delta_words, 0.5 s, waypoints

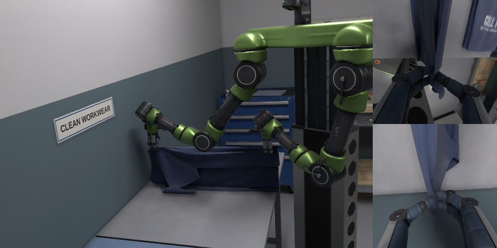R -217 588 1871, 0 100 6, -31 6 -95, 0, tips 0 -7 141, 12 9 144, -12 9 145. L 345 589 1688, 11 94 34, 30 -35 89, 0, tips 0 7 141, 12 -9 145, -12 -9 144. Base. Camera 805, -2 25 97, 100 9 0

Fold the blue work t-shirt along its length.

R right 8 up 27 away 26 tipaway 0t500521488i500481491m500480490 L right 10 up 26 away 26 tipaway 3 tipright 1t500479487i500520490m500520490 B500500500
